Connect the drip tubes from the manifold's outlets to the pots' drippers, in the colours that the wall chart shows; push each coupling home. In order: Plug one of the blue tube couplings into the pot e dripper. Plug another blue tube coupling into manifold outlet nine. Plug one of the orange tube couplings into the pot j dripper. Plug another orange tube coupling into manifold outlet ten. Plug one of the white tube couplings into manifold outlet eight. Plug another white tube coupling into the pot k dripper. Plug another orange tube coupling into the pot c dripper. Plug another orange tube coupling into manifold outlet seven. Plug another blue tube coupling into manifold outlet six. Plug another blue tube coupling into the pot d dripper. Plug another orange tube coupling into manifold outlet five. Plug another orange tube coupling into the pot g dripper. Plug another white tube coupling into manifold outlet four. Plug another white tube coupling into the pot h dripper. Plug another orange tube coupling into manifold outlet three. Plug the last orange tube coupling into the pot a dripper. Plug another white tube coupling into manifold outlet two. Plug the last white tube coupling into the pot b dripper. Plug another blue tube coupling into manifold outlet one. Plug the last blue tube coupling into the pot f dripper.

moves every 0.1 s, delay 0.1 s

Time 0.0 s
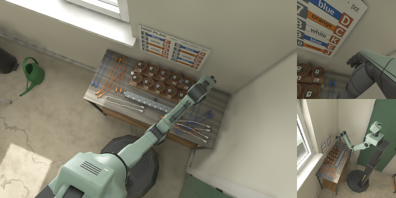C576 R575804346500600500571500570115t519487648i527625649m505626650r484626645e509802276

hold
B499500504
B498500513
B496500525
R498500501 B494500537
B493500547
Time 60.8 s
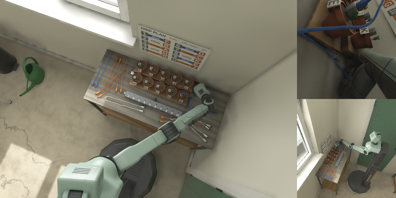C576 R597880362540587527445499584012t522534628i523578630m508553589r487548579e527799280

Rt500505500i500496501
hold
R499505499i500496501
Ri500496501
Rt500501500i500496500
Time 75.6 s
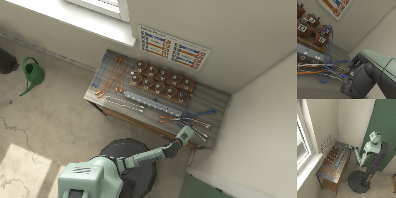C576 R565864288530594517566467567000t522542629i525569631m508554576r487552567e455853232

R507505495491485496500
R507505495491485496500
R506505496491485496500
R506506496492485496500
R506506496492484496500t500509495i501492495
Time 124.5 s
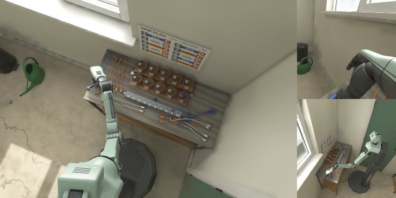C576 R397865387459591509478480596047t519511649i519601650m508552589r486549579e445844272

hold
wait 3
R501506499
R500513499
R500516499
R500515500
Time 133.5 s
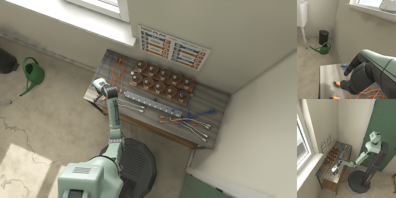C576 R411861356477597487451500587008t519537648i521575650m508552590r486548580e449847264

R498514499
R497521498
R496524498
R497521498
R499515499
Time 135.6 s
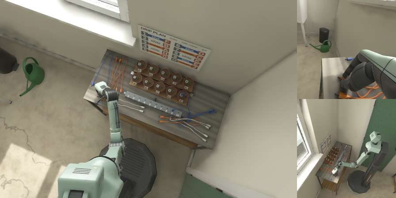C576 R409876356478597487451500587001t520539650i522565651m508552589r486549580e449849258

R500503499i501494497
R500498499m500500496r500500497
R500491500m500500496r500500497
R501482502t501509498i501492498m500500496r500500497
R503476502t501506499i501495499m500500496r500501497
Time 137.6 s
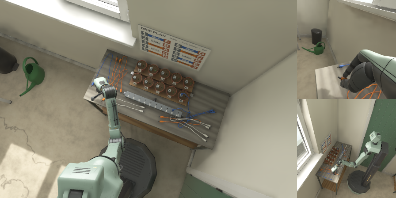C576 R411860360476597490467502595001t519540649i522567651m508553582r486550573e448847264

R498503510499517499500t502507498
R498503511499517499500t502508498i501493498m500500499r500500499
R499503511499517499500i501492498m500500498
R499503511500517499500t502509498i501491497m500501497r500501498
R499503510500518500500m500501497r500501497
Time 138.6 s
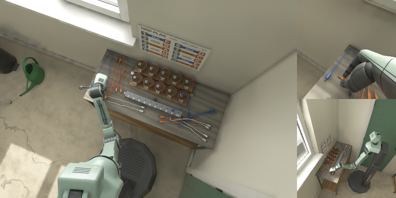C576 R410863372475597502530506595001t520541649i522566651m508554577r486551568e441845267

R501503510500517499500
R501503510501517499500
R502503509501517499500
R503503509500517499500
R502503509500517499500
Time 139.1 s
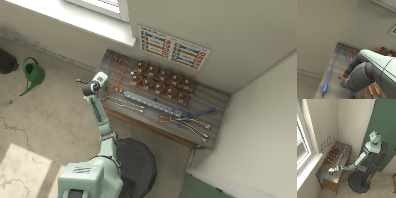C576 R411865378478597510560505580000t520541649i522566651m508554576r486552568e437843271

R502503509501517499500
R503503509501517499500
R504503509501517499500
R504503508501518499500
R503503508501518499500
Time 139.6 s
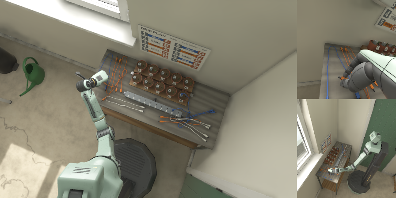C576 R412867383484597518583503556000t520541649i522566651m508554576r486552568e431839277

R503503507501517498500
R504502507501517498500
R504503507501516499500
R504505506501514499500
R503508505501511499500
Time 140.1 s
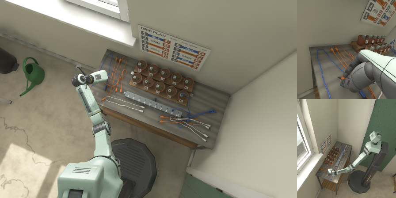C576 R415869388494597525597500524000t520541649i522566651m508554576r486552568e425832287

R502510503501507500500t501508498
R501511501500503500500t502505499i501494498m500500501r500500501
R500511500500501500500m500499503r500499503
R500509500m500499504r500499504
R500506500t501504499i501496499m500500502r500499502
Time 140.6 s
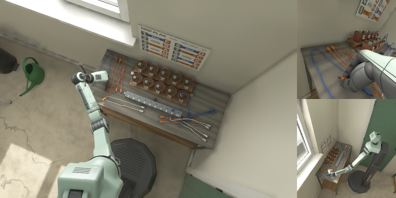C576 R416874389497597526599500514001t520540649i522566650m508554577r486551569e424830289

R500503500t500502500i500499500m500501499r500500499
Rt500499500i500501500m500500498r500501497
Rm500500498
Rt500498500
Rt500498500i500501500
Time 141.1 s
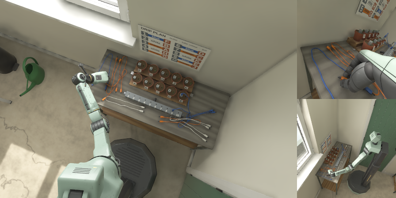C576 R416876389496596526599500514002t520540649i522568651m508553578r486551568e425830288

Rt500496500i499503500
Rt500492500i499509499m500500502r500499503
Rt499489500i498511499m500498505r500498507
Rt499489500i499508500m500497506r500497508
Rt499491500m500498506r500498507
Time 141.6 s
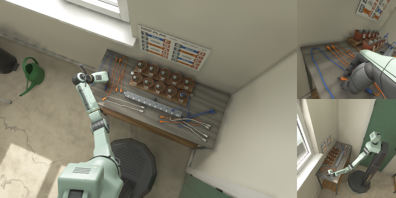C576 R416876389496596526599500514010t520535649i521576650m508553580r486550571e425830288

Rm500499504r500499505
R500500500t499500500i500499500m500502506
R500495500t500505500i501496499
R500487500t500510499i501492498m500502500r500501498
R500477500t501510499i501492498m500500496r500500496
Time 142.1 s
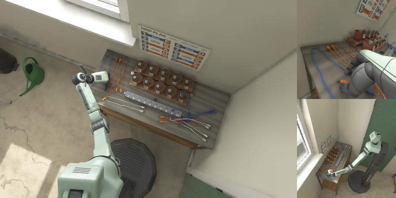C576 R416874389496597526599500514015t519531648i521577650m508552589r486548579e424830289

R500471500t500499500i499503500m500500501r500500501
R500468500t500498501
R500468500m500500503
R500473500i500502501m500500501
R500481500
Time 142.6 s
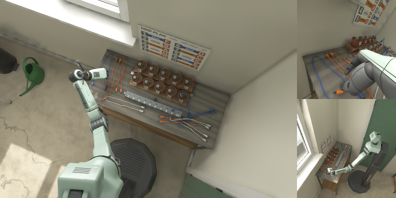C576 R416860389496596526599500515012t520534649i521578649m508553589r486548579e424828291

R500490500
hold
hold
hold
hold
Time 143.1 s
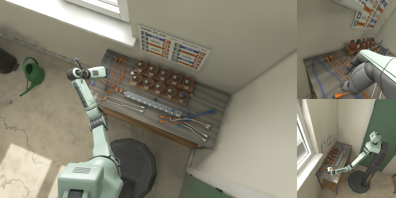C576 R416854389496597526599500514012t520534649i521578650m508552589r486548580e423827292

Rt500495501i499507501
Rt500481502i499516502
Rt500470502i499532501
Rt500461498i499532499
Rt500471497i500528497
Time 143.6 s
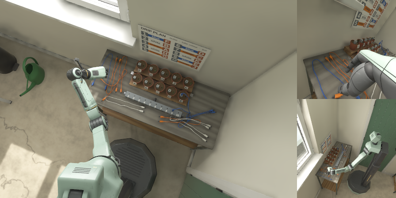C576 R416854389496597526599500514038t519517651i520596652m508552589r486548580e423827292

Ri500516497
Rt500493498
Ri500503499
hold
hold
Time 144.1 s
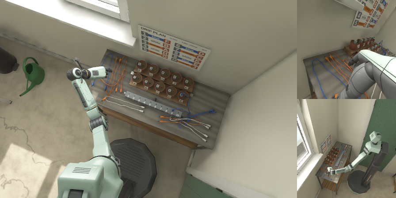C576 R416855389496597526599500514082t520487647i519625648m508552589r486548580e423827292

hold
R503494502501502500500t500507502i500498501
R507487504503505501500t500510501i500495501
R512484504506508501500t500513501i500492502
R517486503507510501500t500512500i500492501
R521492500506512501500t500511500i500493499
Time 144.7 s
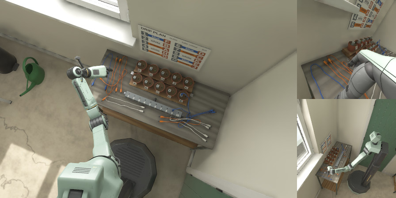C576 R419850391498595531600500507068t520497649i520617651m508552589r486548580e423826293

R523501496506513501500t500510500
R525513491504513500500t500509496
R526522487502513500500t501510489i500498499
R524528484501512499500t501510484i500494500
R521532482499509499500i500490496
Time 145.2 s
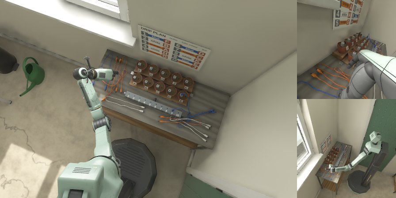C576 R432853388505592539599502483047t520514645i520609650m508552589r486548580e428830291

R516531484498507499500t501506490i500489490
R513527486498505499500t501507495i501490485
R509521489499503499500t501508497i502491485
R506514493499502500500i502491490
R503507496t500507500i502491496
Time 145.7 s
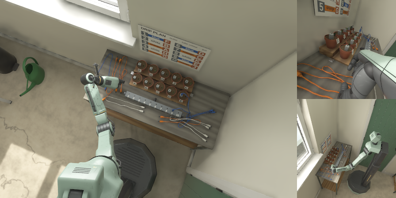C576 R441868380511592537596500471026t522526629i521591635m508552589r486548580e432835284

Rt500504500i501491499
Rt500503500i500495500
Rt500500499i500496500
Ri500498500
Rt500501500
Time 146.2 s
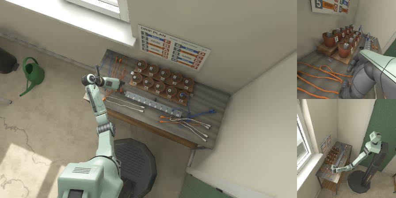C576 R442870379511593536596500471015t522532629i523580631m508552589r486548580e433836284

Rt501500500i500498499
Ri500499500
Ri500499500
Rt500502500i500501500
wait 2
R497497501500497500500
R493493502500493500500
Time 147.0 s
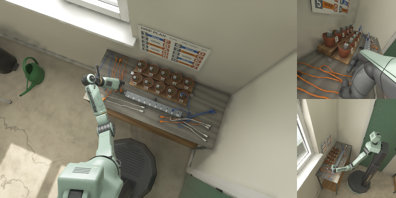C576 R442870379511593536596500471012t523534629i523579630m508552589r486548580e433836284

R490490502500489500500
R487489503500486500500
R485491504500484500500
R484492504500482501500
R484494503501482501500
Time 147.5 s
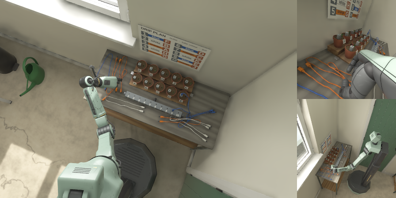C576 R435865380503593537600500492012t523534629i523579630m508552589r486548580e432838280

R485496502501482500500
R485498502500481500500
R484500502500481500500
R484503501501482500500
R484504500501482501500
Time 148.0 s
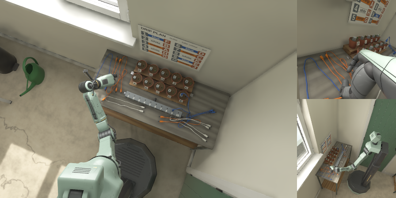C576 R426864382490593535596500528012t523534629i523579630m508552589r486548580e434841274

R484506499500482501500
R485508499500483500500
R487510499501485500500
R489510499501487500500
R492509499500490500500
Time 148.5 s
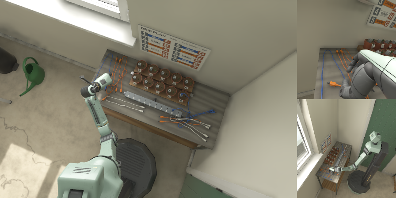C576 R417867381479593530582500557012t523534629i523579630m508552589r486548580e437844268

R494506499500493501500
hold
R500501500500499500500
hold
hold
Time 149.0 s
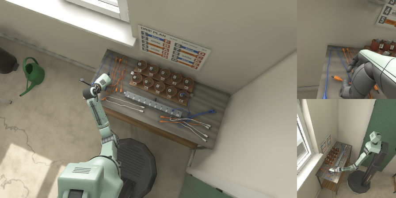C576 R414870381475593528575500567012t523534629i523579630m508552590r486548580e438845266

R497505504
R493510508501501500500
R491515511501502500500
R491517511500502500500
R494517507
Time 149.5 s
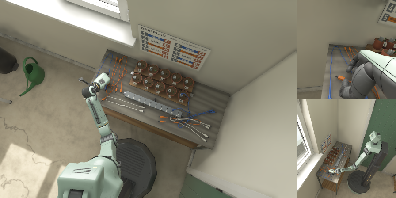C576 R411875385476593529576500565012t523534629i523579630m508552590r486548580e437845268

R498516502
R500513500
R500509500
hold
hold
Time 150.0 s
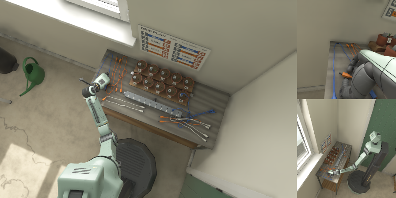C576 R410881386476593529576500565012t523535628i523579630m508552590r486548580e436844269

R501504500i500499501
R501504500500500500500t499504501i500496501
hold
Ri500495500
Ri501495500
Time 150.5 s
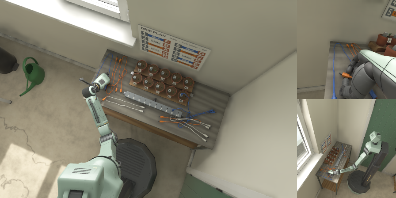C576 R410881386475592529576500565008t523537628i524575631m508552589r486548580e436844268

Ri501495500
Rt500502500i501495500
Rt499503500i500495500
Ri500495500
Rt499500500i500499499
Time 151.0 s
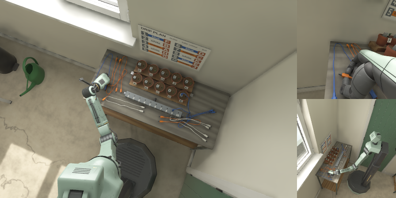C576 R410881386476592529576500565002t523539628i524569631m508552589r486548580e436844268

Rt500503498i501496497m500500497r500500497
Rt501507497i502493496m500499496r500500496
R500503499t501508497i502492496
R501498499t500509497i501492496m500500496r500500497
R501491499m500500496r500500497
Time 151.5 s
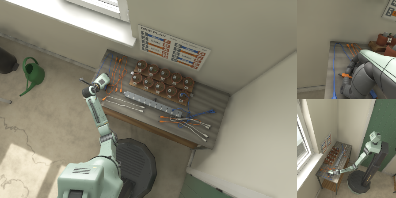C576 R410882386476593529576500565000t523540627i526567630m508552586r486548576e436844268

R500482500t501507498i501493497m500500496r500500497
R500476500t501504499i501496499m500500496r500501497
R500478500t501503499i500497499m500500496r500501497
R500483500m500500496r500501497
R500490501m500501497r500501497
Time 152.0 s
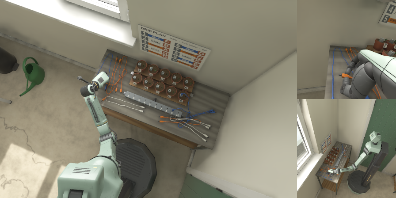C576 R410871386476593529576500565001t522540628i525567630m508552578r486550571e435843270

hold
Rm500502499r500501498
Rm500501499r500502499
R501499500
R504492502502501501500
R507483505505502503500
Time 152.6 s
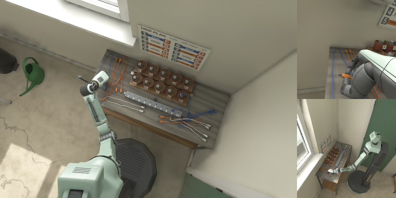C576 R410870386476593529576500565002t522540628i525567630m508554576r486552568e435843271

R511473508508503505500
R515466511510503505500
R518461513511504506500
R518458513512504507500
R518456513512504507500
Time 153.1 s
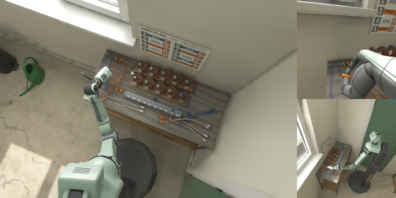C576 R418852393469583546580497559002t522540628i525567630m508554576r486552568e438843271

R519456513512505506500
R519455512512505506500
R517456511512504506500t501505498i501496498
R517455510512504506500t501504499
R516454508512505506500
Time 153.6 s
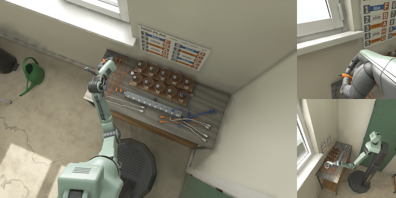C576 R428823401464564568586494551002t522540628i525567630m508554576r486552568e441841276

R516454506511505505500
R515453505510504504500
R514452504510504504500
R513453503509504504500
R512452502509504504500
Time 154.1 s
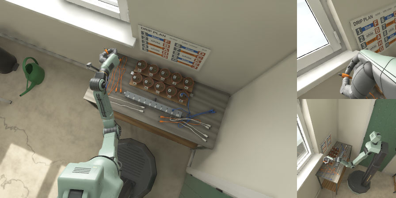C576 R436799404465548580590493543002t522540628i525567630m508554576r486552568e441838282

R511451501509504504500
R510451500508505503500
R509450499507505502500
R507450499507504501500
R506451499507504501500
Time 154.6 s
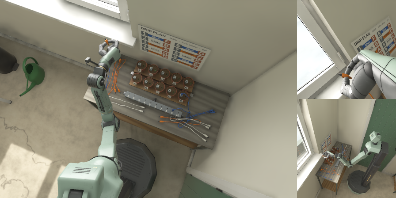C576 R442771404470534589594492535002t522540628i525567630m508554576r486552568e440831293

R504450499506504501500
R503449499506504501500
R502449499505504500500
R501450498504504499500
R500449498504504499500i500497499
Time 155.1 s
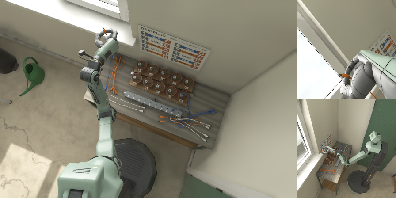C576 R444743404476524594596490527002t522540628i525567630m508554576r486552568e436817307

R500449498503504499500
R501449498503504499500
R501449499502505499500
R501451500501505498500
R501454500500505498500
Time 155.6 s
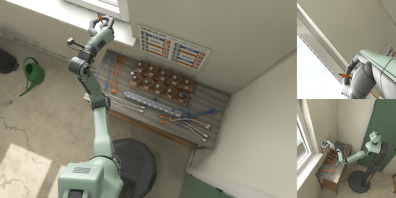C576 R445714403485520597598487518002t522540628i525567631m508554576r486552568e430797319

R501463500500505499500
R501472500500504499500
R501485500
R501495500
hold
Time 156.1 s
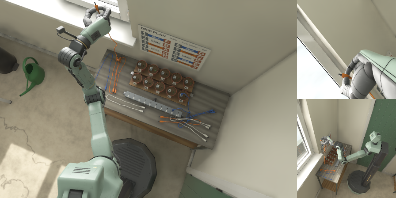C576 R446699403491520598598485512002t522540628i525567631m508554576r486552568e426780325

R500500500
hold
R500500500500501500500
hold
hold
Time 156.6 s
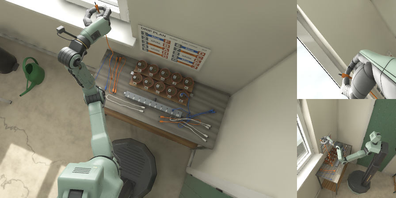C576 R446699404492520598598485511002t522540628i525567631m508554576r486552568e426780325

hold
hold
hold
hold
hold
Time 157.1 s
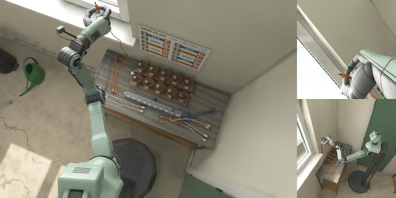C576 R446699404492520598598485511002t522540628i525567631m508554576r486552568e426780325

hold
hold
Rt502505498
hold
hold
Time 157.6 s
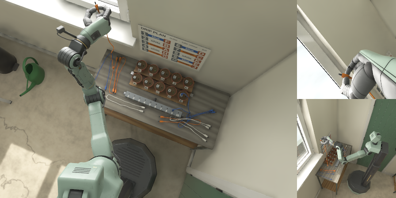C576 R446699404492520598598485511002t523540628i524567631m508554576r486552568e426780325

hold
hold
hold
hold
hold
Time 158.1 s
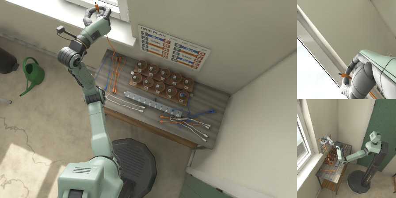C576 R446699404492520598598485511001t523540628i524568631m508554576r486552568e426780325

hold
hold
hold
hold
hold
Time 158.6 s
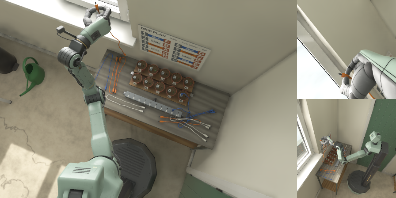C576 R446699404492520598598485511001t523540628i524568631m508554576r486552568e426780325

hold
hold
hold
hold
hold
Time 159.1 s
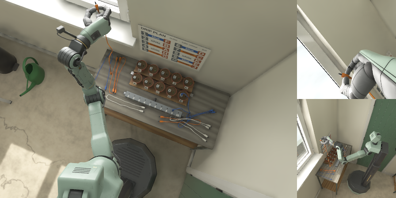C576 R446699404492520598598485511001t523540628i524568631m508554576r486552568e426780325

hold
hold
hold
hold
hold
